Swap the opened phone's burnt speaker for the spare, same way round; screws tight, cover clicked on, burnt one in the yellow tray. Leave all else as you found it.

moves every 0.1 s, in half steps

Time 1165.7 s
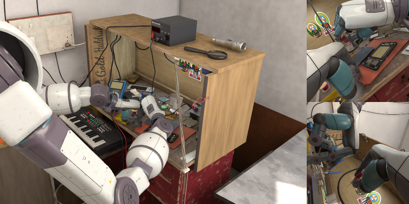C528 R509676575532529590441431543000t522543653i525570655m509556579e475666409 L486703566533595502414531459000t529445600i526440654m508446593e333660538

hold
hold
hold
hold
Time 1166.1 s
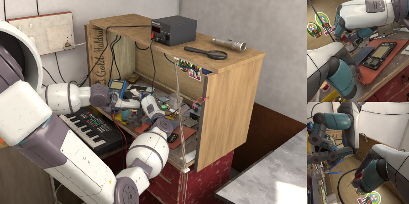C528 R509676575532529590441431543000t522543653i525570655m509556579e475666409 L486703566533594502414531459000t529445600i526440654m508446593e332660538

L500498500
L503494501i500501500
L506490501
L508488502
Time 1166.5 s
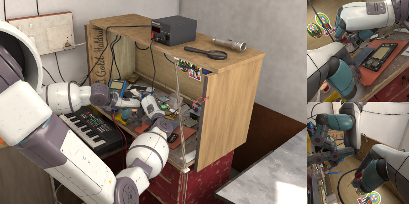C528 R509676575532529590441432543000t522543653i525570655m509556579e475666409 L486702566533594502414531459000t529445600i526440654m508446593e333660539

L507492503
hold
hold
hold
L483478489499508506500
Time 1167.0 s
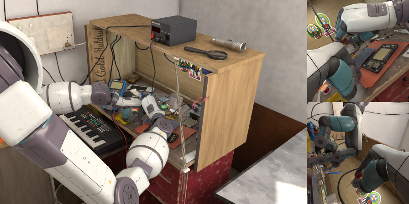C528 R509676575532529590441431543000t522543653i525570655m509556579e475666409 L487701567533595502414530459000t529446600i526440654m508446593e334660539

L467458479495516515500
L452452469493522522500
L444468462490526525500
L458484472490520518500
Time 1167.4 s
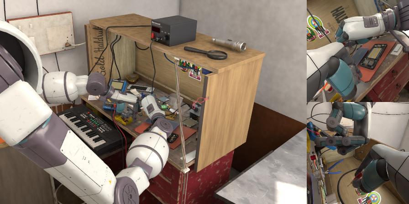C528 R509676575532529590441432543000t522543653i525570655m509556579e475666409 L478694561520598495406518470000t529446600i526440654m508446593e328650550

hold
hold
hold
hold
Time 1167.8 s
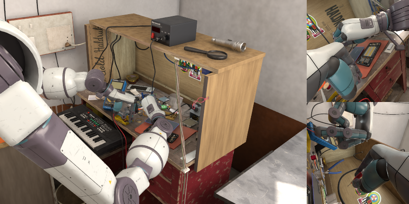C528 R509676575532529590441431543000t522543653i525570655m509556579e475666409 L476693559517598492405514474000t529446600i526440654m508446593e328647553

hold
Lt500499502i499496501
Lt499502521i498484504
Lt496523547i496458505
Lt492551549i496447501
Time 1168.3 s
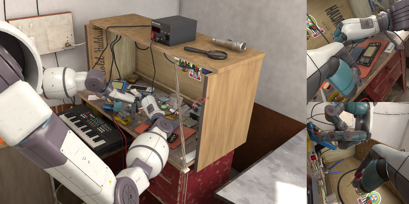C528 R509676575532529590441431543000t522543653i525570655m509556579e475666409 L476693559517598492405514474000t528449624i523422658m508446593e328647553

Lt494562528i498452496
Lt497545506
Lt499520498i500485496
Lt500507499
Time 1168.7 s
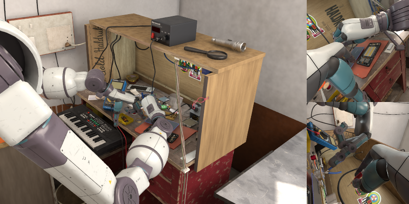C528 R509676575532529590441431543000t522543653i525570655m509556579e475666409 L476693559517598492405514474080t522510653i521374654m508446593e328647553

Lt500503499
hold
hold
Lt500494501i500503501
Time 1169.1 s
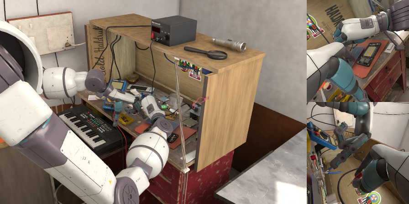C528 R509676575532529590441431543000t522543653i525570655m509556579e475666409 L476693559517598492405514474085t522514652i521370653m508446593e328647553

Lt500491502i500507502
Lt500489502i500510502
Lt500489501i500510501
Li500509500
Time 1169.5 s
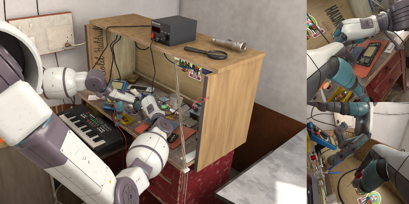C528 R509676575532529590441431543000t522543653i525570655m509556579e475666409 L476693559517598492405514474067t522501655i521382655m508446593e328647553

Li500509499
Lt499499498i500510500
Lt499495499i500510496
Lt500492500i501510491
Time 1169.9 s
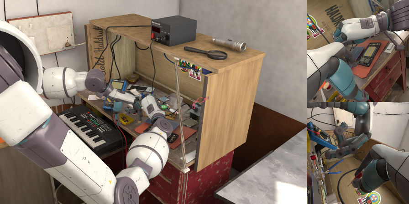C528 R509676575532529590441431543000t522543653i525570655m509556579e475666409 L476693559517598492405514474055t521495653i521395654m508446593e328647553

Lt500491498i502510486
Lt501490492i503509485
Lt502489484i502509490
Lt502491482i501509495
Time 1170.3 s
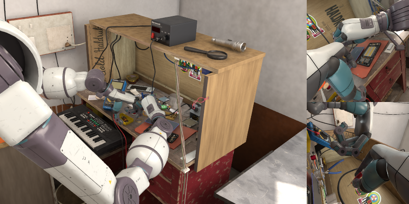C528 R509676575532529590441431543000t522543653i525570655m509556579e475666409 L476693559517598492405514474034t523481645i525409636m508446593e328647553

Lt501492488i501509499
Lt500492495i501510500
Lt500491499i501511500
Lt500492499i501510500
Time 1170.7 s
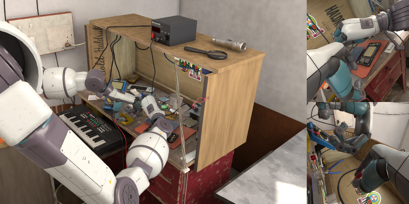C528 R509676575532529590441431543000t522543653i525570655m509556579e475666409 L476693559517598492405514474019t524472634i526420635m508446593e328647553

Lt501494500i501505500
Lt500493500i500503500
Lt500491500i500502500
Rt503509497i501492497 Lt500494500i500501500
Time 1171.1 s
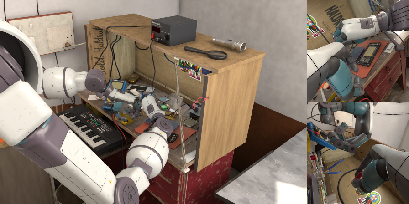C528 R509676575532529590441431543000t522543653i525570655m509556579e475666409 L476693559517598492405514474006t524463634i527427635m508446593e328647553

Lt501500499i501504499m500500499
Lt500501500i500501500m501500500
Lt500498500
Lt500498499i500501499
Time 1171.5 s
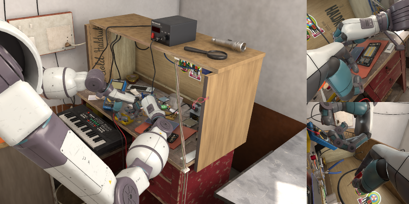C528 R509676575532529590441431543000t523543653i524570655m509556579e475666409 L476693559517598492405514474002t524459633i527429635m509446593e328647553

Lt501493497i501506497m500500497
Lt500497500i500499500m499500500
Lt500498500i500500501m499500500
Lt499501502i499496502m500500502
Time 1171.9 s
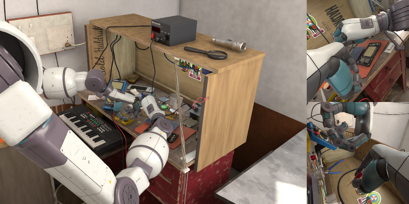C528 R509676575532529590441431543000t523543653i524570655m509556579e475666409 L476693559517598492405514474000t525455632i527430635m508446592e328647553

Rt500509497 Lm500500501
hold
L509506511501498504500
L527516528498496511500
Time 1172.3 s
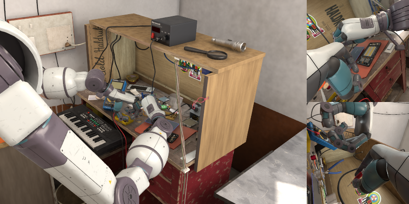C528 R509676575532529590441432543000t522543653i524570655m509556579e475666409 L476693560516598492405513473000t524456633i527429635m508446593e329647553

L542526539495494518500
L546532542493492519500e578496514
L535540532495494515500
L519550521
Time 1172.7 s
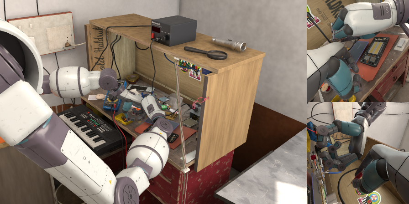C528 R509676575532529590441431543000t522543653i524570655m509556579e475665409 L483698567505599488405502469000t524456633i527428635m508446593e343647555

L506548506
L499526503
hold
hold
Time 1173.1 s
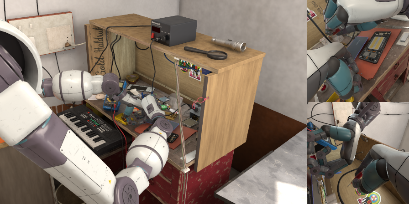C528 R509676575532529590441432543000t522543653i524570655m509556579e475665409 L485706568504599488405500469000t524456633i527428635m508446593e345649554

hold
L505502490
L508504483
L506504484
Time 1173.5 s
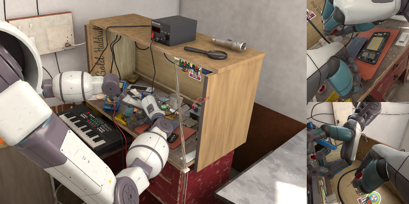C528 R509676575532529590441432543000t522543653i524570655m509556579e475665409 L486706567504599488405500469000t524456633i527428635m508446593e345649553

hold
hold
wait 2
L500502500
hold
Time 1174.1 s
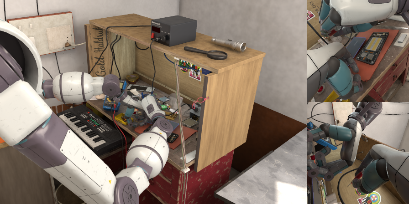C528 R509676575532529590441432543000t522543653i524570655m509556579e475665409 L486706566504599488405500469000t524456633i527428635m508446593e345650552

L500504500
hold
L500504500
hold
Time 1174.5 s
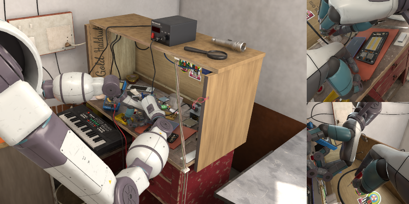C528 R509676575532529590441432543000t522543653i524570655m509556579e475665409 L486707566504599488405500469000t524456633i527428635m508446593e345650552

L500504500
hold
hold
hold
L501498502
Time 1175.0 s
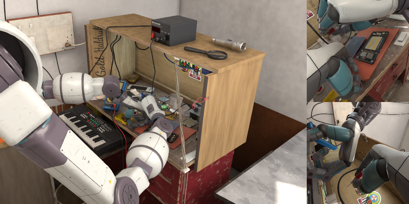C528 R509676575532529590441431543000t522543653i524570655m509556579e475665409 L486707566504599488405500469000t524456633i527428635m508446593e345650552

L501498504
L501500502
hold
L501500497
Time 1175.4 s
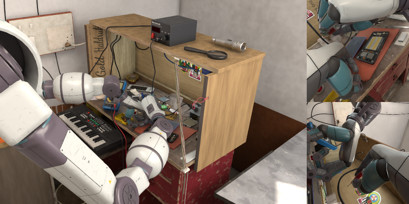C528 R509676575532529590441432543000t522543653i524570655m509556579e475665409 L486707566504599488405500469000t524456633i527428635m508446593e346650552

hold
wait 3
L499500503
hold
L500502500
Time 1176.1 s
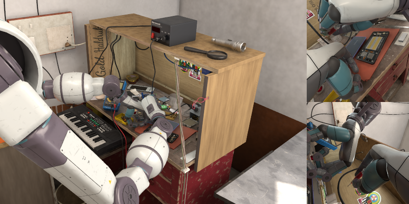C528 R509676575532529590441431543000t522543653i524570655m509556579e475665409 L486707567504599488405500469000t524456633i527428635m508446593e346650552

L501502497
hold
hold
hold
Lt500496500i500503500
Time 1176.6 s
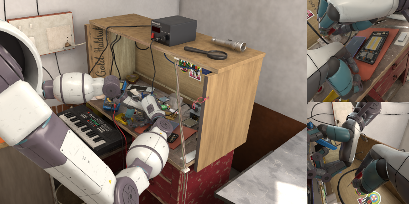C528 R509676575532529590441431543000t522543653i524570655m509556579e475665409 L486708566504599488405500469000t524455633i527429635m508446593e346650552

Lt500495500i500505500
Lt500495500i501505500
Lt500499500i500502500
Lt500498499i500502499m500500498
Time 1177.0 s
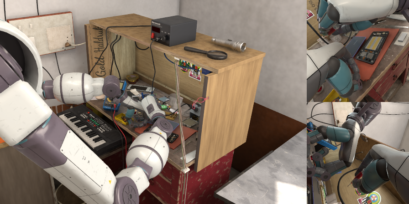C528 R509676575532529590441431543000t522543653i524570655m509556579e475665409 L486708566504599488405500469000t524451634i527433636m508446593e346650552

Lt500497498i500503498m500501496
hold
Lm500500496
Lt501498499m500500496
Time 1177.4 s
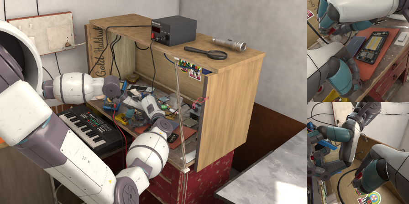C528 R509676575532529590441431543000t522543653i524570655m509556579e475665409 L486708566504599488405500469000t524450633i528434635m509446589e346650552

Lm500500496
Lm500500497
Lm500499497
Lt500499500i500501500m500499499
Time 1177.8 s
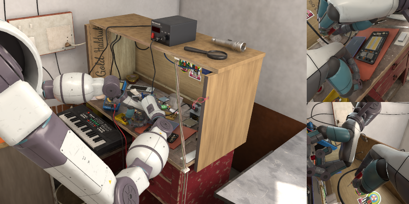C528 R509676575532529590441431543000t522543653i524570655m509556579e475665409 L486708566504599488405500469000t524450633i528434635m509446584e346650552

L500498500
Lm500500501
L500496500i500502499m500500501
Lm500500501
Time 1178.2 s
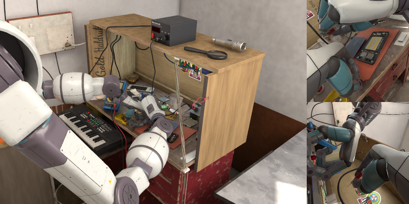C528 R509676575532529590441431543000t522543653i524570655m509556579e475665409 L486707566504599488405500469000t524451633i528433635m509445584e345650552

L500496500t500498499
hold
Lm500500499
hold
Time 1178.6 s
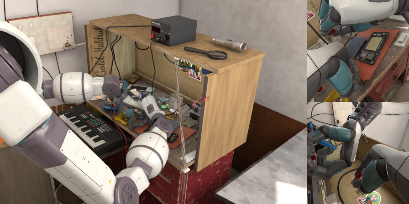C528 R509676575532529590441431543000t522543653i524570655m509556579e475665409 L486707566504599488405500469000t524450633i528434635m509445584e345650552

hold
Lm500500499
hold
hold
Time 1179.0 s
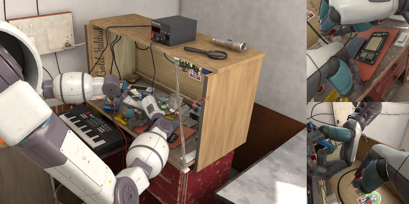C528 R509676575532529590441431543000t522543653i524570655m509556579e475665409 L486707566504599488405500469000t524450633i528434635m509445583e345650552

Lm500500501
hold
hold
Rt500508498i502491497 Lm500500501
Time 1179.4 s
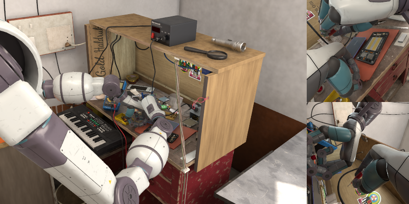C528 R509676575532529590441431543000t522543653i524570655m509556579e475665409 L486707566504599488405500469000t524450633i528434635m509445584e345650552

hold
hold
hold
hold
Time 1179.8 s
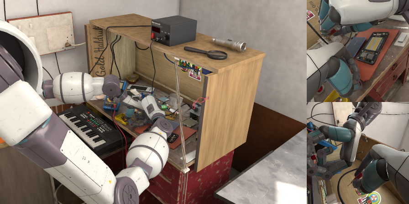C528 R509676575532529590441431543000t521543653i525570655m509556579e475665409 L486707566504599488405500469000t524450633i528434635m509445585e345650552

hold
hold
hold
hold
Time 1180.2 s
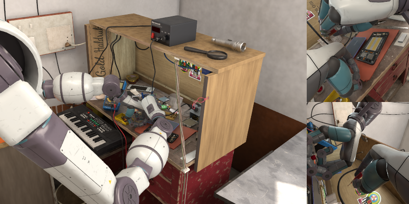C528 R509676575532529590441431543000t521543653i525570655m509556579e475665409 L486707566504599488405500469000t524450633i528434635m509445585e345650552

hold
hold
hold
hold
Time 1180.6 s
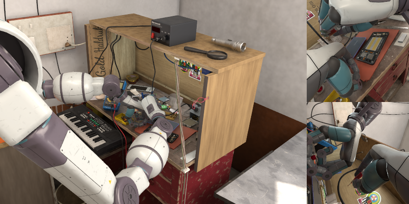C528 R509676575532529590441431543000t521543653i525570655m509556579e475665409 L486707566504599488405500469000t524450633i528434635m509445585e345650552

Rt502509498
hold
hold
hold
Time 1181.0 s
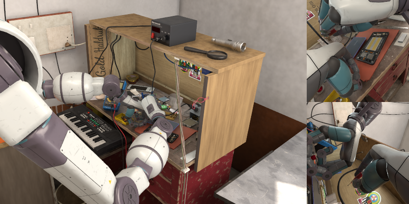C528 R509676575532529590441431543000t521543653i525570655m509556579e475665409 L486707566504599488405500469000t524450633i528434635m509445585e345650552

hold
hold
hold
hold
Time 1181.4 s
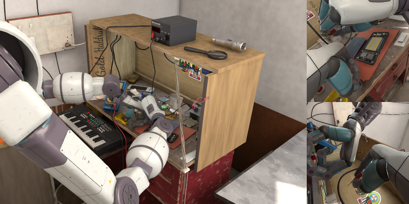C528 R509676575532529590441431543000t521543653i525570655m509556579e475665409 L486707566504599488405500469000t524450633i528434635m509445585e345650552

hold
hold
Lt500499499i500501499
hold
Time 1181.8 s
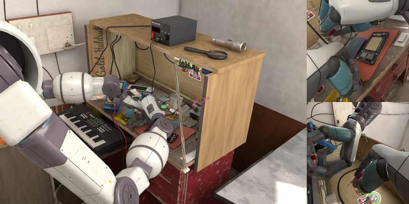C528 R509676575532529590441431543000t521543653i525570655m509556579e475665409 L486707566504599488405500469000t524450633i528433635m509445585e345650552

hold
hold
hold
hold
